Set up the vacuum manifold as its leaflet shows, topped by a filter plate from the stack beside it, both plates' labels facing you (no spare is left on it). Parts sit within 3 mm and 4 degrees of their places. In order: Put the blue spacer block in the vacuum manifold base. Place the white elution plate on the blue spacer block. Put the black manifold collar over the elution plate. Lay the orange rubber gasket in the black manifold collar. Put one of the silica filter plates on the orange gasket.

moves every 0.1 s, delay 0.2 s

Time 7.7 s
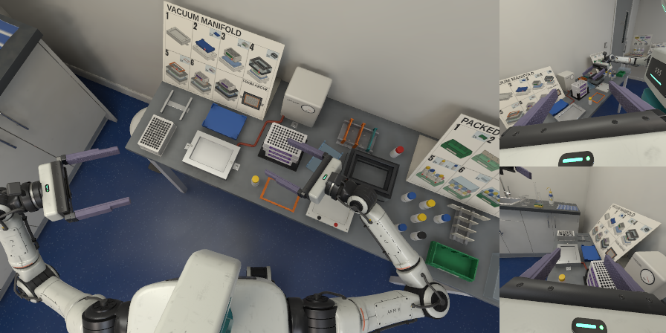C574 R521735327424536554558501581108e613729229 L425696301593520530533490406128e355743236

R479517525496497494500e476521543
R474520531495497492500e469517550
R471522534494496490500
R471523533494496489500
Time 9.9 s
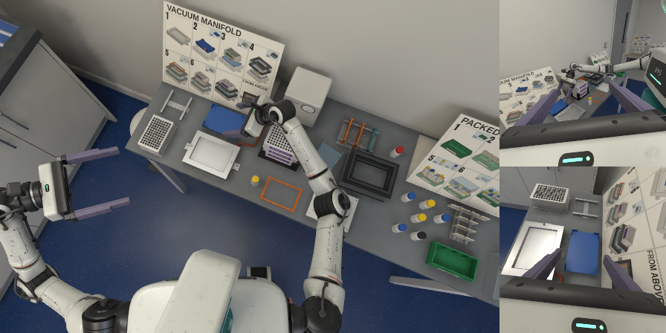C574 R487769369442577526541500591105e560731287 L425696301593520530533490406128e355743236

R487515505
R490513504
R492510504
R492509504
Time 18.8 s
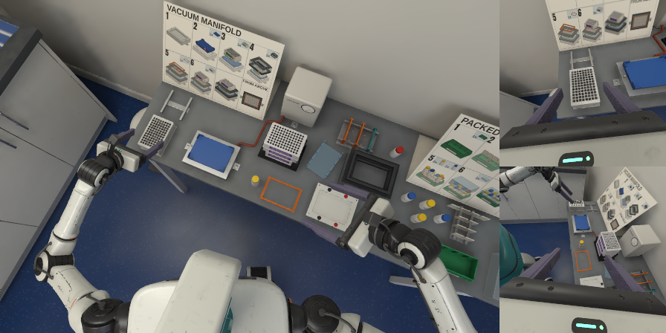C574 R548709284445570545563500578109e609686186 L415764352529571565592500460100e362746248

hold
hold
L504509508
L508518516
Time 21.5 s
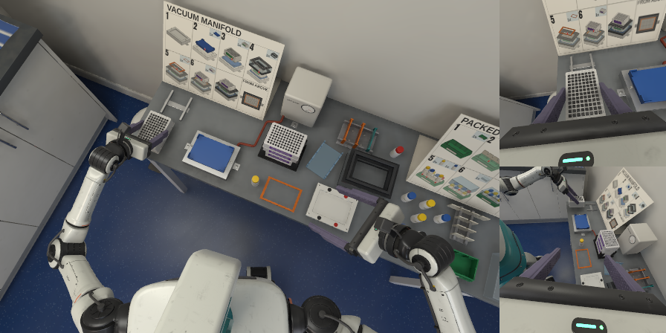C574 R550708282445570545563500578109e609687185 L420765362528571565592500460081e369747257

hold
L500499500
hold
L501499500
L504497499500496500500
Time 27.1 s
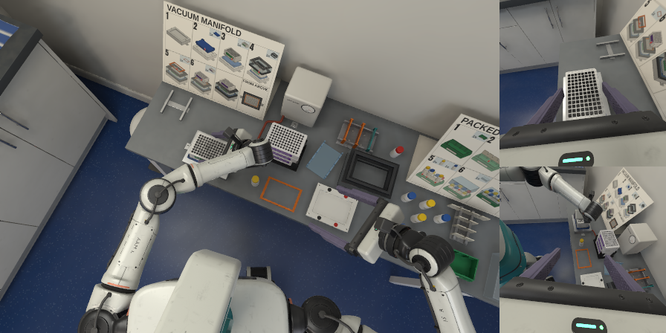C574 R551709283444570545563500578109e609687185 L467764342435571528539500592095e445704289

R533522519500495501507 L490481495500506501500e479476504
R535524522501495501500 L473483496500509500500e463463505
R537525522501495500500 L462483494500512500500e451454501
R537524522500496500500 L455483492500514500500e446449493
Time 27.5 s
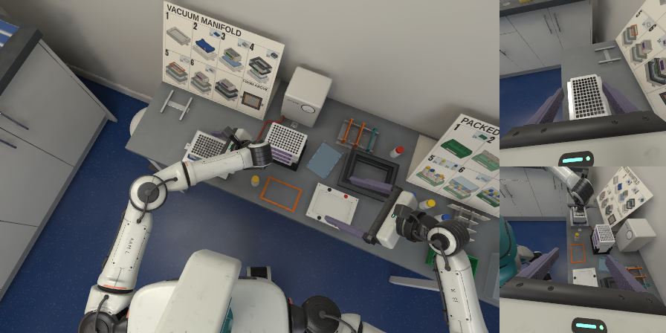C574 R565719291440569541557501582116e612690191 L463755340438570534548499588095e436692290

R537525522500496500505 L453484492499514500500e443458488
R537525522501495500500 L453484492498514500500
R537525522501495500500 L454484492499515500500
R537525522500496500500 L454484491499515500500
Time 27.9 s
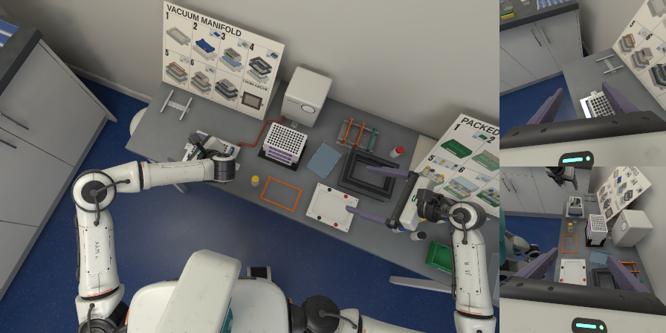C574 R582730301436568536550501587121e616694202 L442748337447570548566499575095e410675286

R537525522500496500500 L454483490499514500500
R537524523501495500500 L455484490499514501500
R537524523501495499503 L455484489499515501500e439499454
R536525522500496499500 L455484488500515500500e439507446
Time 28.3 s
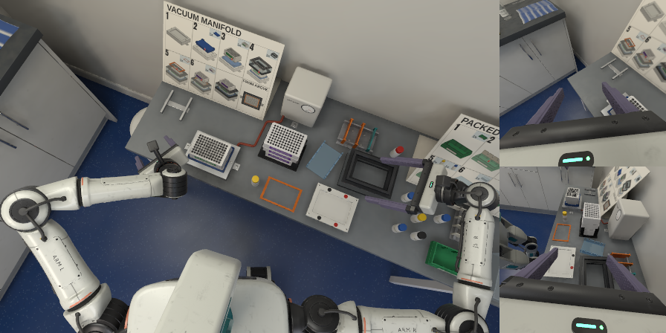C574 R597739309433567532544501590121e618700214 L425741333458570557580499560095e388670277

R531525519500497500500 L456485486500514500500e441518440
R520525512500498500500 L456486484500514500500e447530435
R509523506500499499500 L457487482499515500500
R504513502 L458488478499515501500
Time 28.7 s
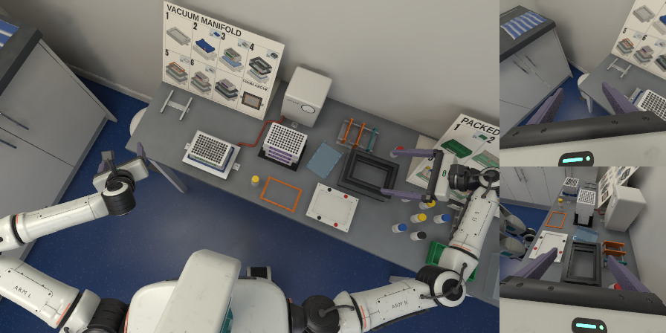C574 R612752317430566528537501593124e615711238 L403734327475570566593499536095e354678246

L460489474500515501500
R500500501 L462491471500514501500
L464494467500514500500
L467495464500514500500e511566456
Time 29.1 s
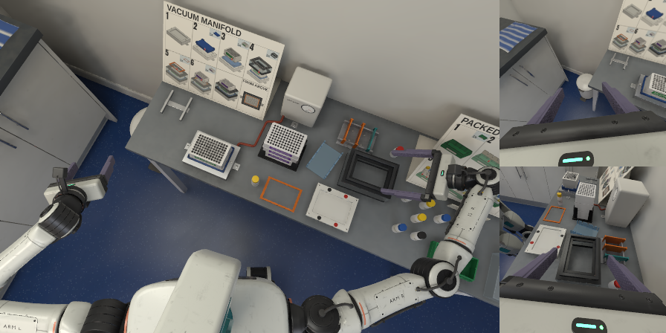C574 R613755318430566527537500593124e614712239 L385729316491570571599499513095e342706217

L469496461499514501500e516557467
L471498459499514501500
L472499458499513500500e518530472
L473500456499513500500e516519475
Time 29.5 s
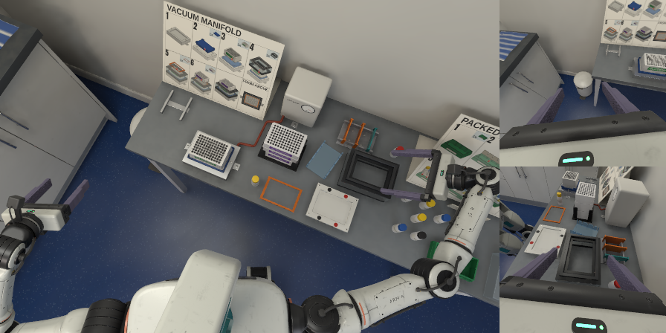C574 R613755318430566528537500593124e614712239 L371727299507569572600500491095e349732200

L474500455498513500500e513510476
L475500455498513500500e511501475
L476500455499513501500e510493472
L477500455499513501500e508486470
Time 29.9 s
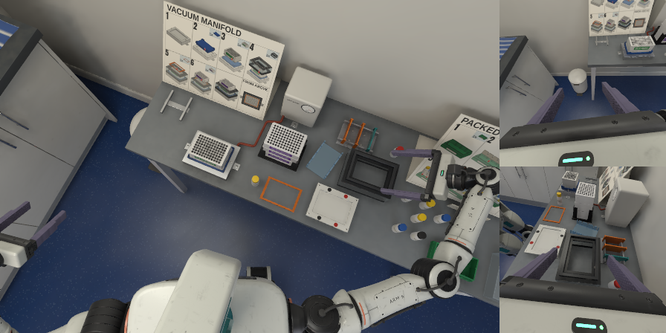C574 R613755318430566528537500593124e614712239 L361726282520570569596499473095e354738191

L478500457499512500500e507481471
L482499465499510500500e505481478
L487499475499507500500e502483486
L493500487499504500500e500490494
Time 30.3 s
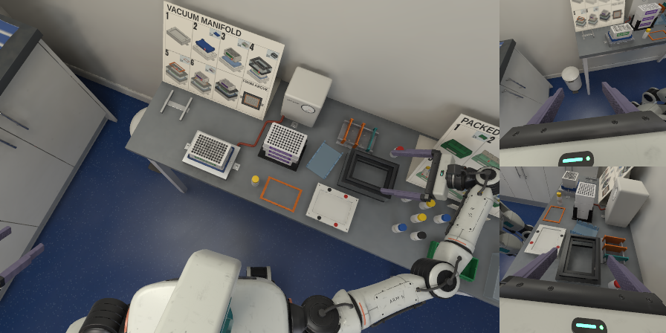C574 R613755318430566528537500593124e614712239 L350726262533569564589500454095e359732176

Le500497498
hold
hold
R493508502
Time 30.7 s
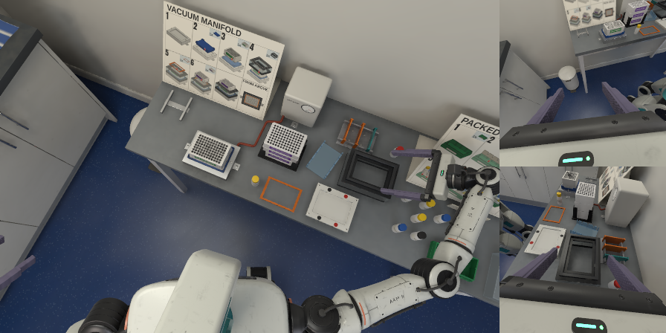C574 R613755318430566528537500593124e614712239 L348726259535570562587500451095e359730174

R486516504501500501500
R483520505
R483520506
R485517505
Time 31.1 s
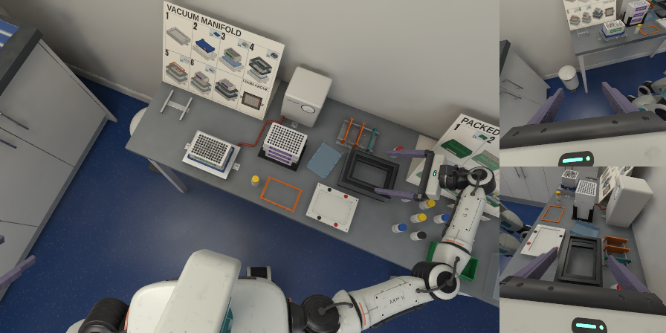C574 R609760319430566528537500593124e615713238 L348726259535570562587500451095e359730174

R489513504
R495507502
R499502501500499500500
hold
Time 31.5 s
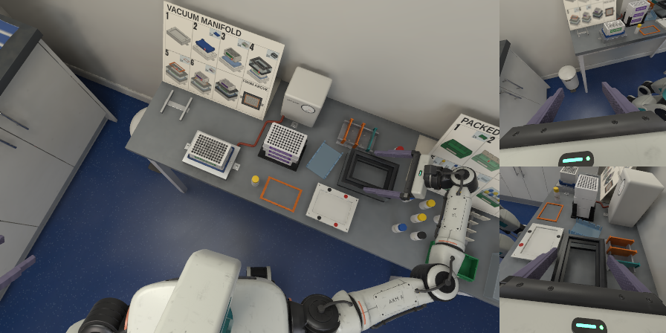C574 R603767321430566528537500593124e615715236 L348726259535570562587500451095e359730174

R500500500500500500460
R500500500500500500460
R500499500500500500460
hold
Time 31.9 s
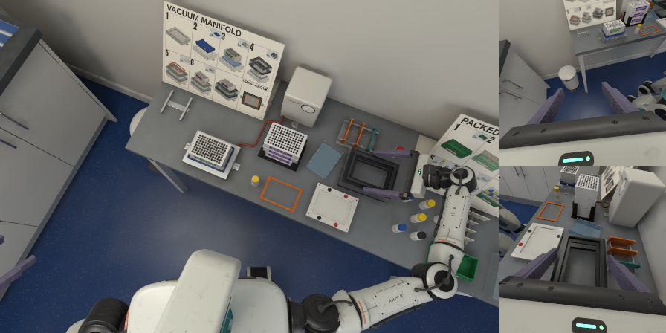C574 R603767321430566527536500593124e615715237 L348726259535570562587500451095e359730174

R500500500500500500460
R500500500500500500490
R500500500500500500490
R500500500500500500490
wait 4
R500487500
R500474500
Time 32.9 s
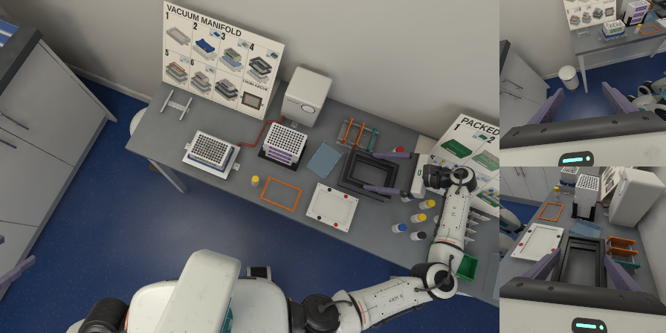C574 R603767321430566527536500593108e615715237 L348726259535570562587500451095e359730174

R500467500
R500471500
R500482500
R500493500
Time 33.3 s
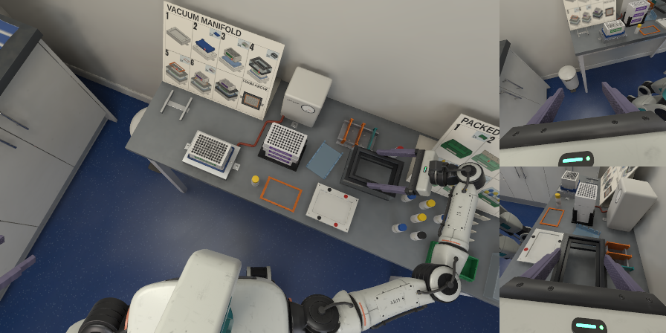C574 R603756321430566527536500593108e615712236 L348726259535570562587500451095e359730174

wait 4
R500498499
hold
hold
hold
R494487496
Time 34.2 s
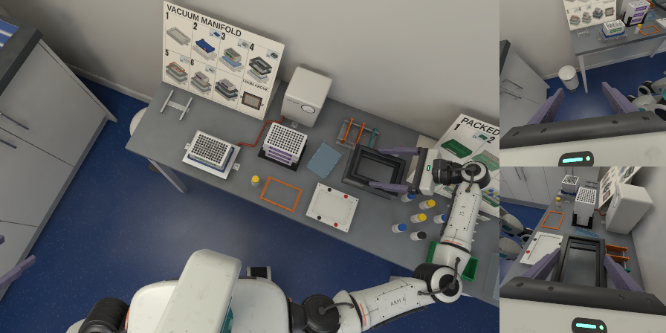C574 R603754321430566527536500593108e615712236 L348726259535570562587500451095e359730174

R487475493501501501500
R479466491
R471463490
R463465492
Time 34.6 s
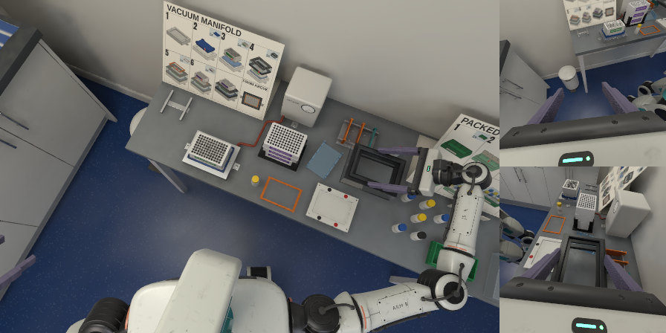C574 R599748319430566528537500593108e616710232 L348726259535570562587500451095e359730174

R458471495500500501500
R454479499
R451486502
R449492504
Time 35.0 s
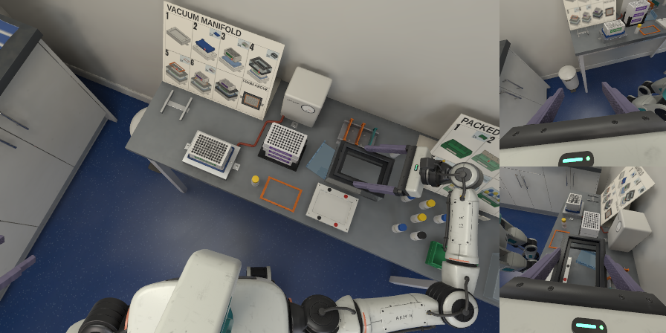C574 R579734317430566529538500593108e618705224 L348726259535570562587500451095e359730174

R449496506
R450498507500500501500
R449498507
R449498507e496505522
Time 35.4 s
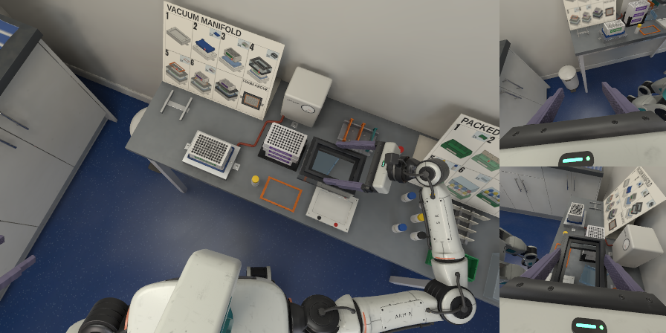C574 R557732320430566529538500592108e617707229 L348726259535570562587500451095e359730174

R449498507501500501500
R449498507
R449499506
R449498507500500501500
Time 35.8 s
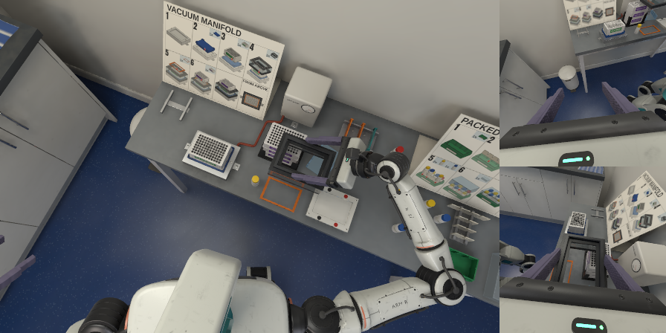C574 R534732323430566529539500592108e614710239 L348726259535570562587500451095e359730174

R449498507
R449498507
R449498506
R449498507
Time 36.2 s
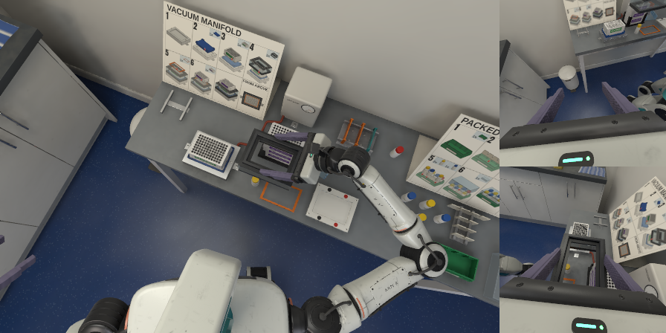C574 R514732326430566529539500592108e609712251 L348726259535570562587500451095e359730174

R450499507
R450500509501501501500e471498532
R450503511
R453507515
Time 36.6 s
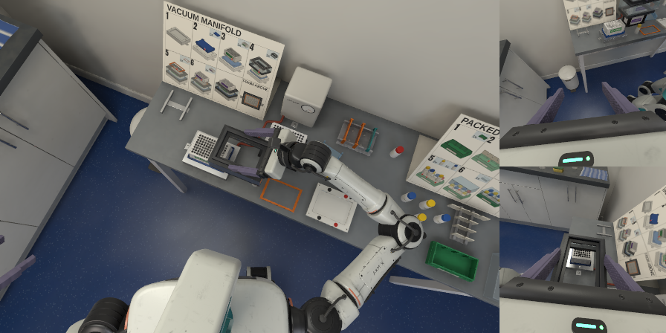C574 R491733329430565529539500592108e598714268 L348726259535570562587500451095e359730174

R457511519
R466518521
R475523520
R487526513501501501500
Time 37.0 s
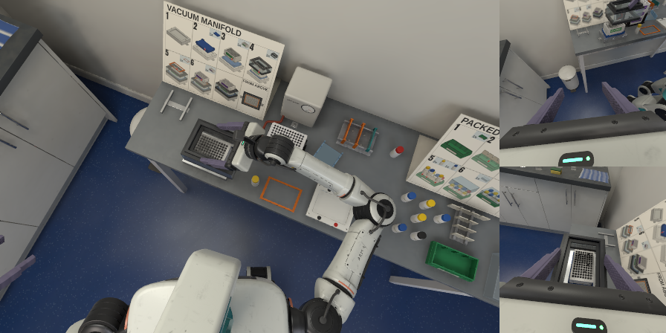C574 R469738338430565530539500592108e580716283 L348726259535570562587500451095e359730174

R496526506
R501525502
R502521501
R501512500
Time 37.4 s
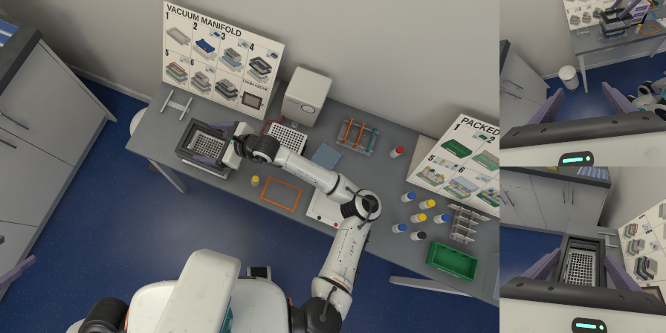C574 R466749341430564531540500592108e576720284 L348726259535570562587500451095e359730174

R501503500
hold
hold
hold
hold
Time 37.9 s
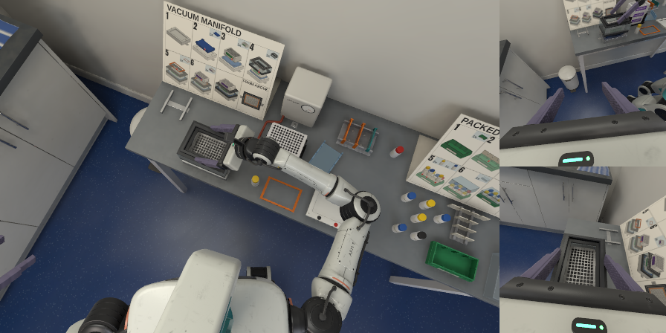C574 R466754342430565531540500592108e577723283 L348726259535570562587500451095e359730174

hold
R501503499500499500500
R501508499500499499500
R501510499
R500507499
R501505499
R501504500
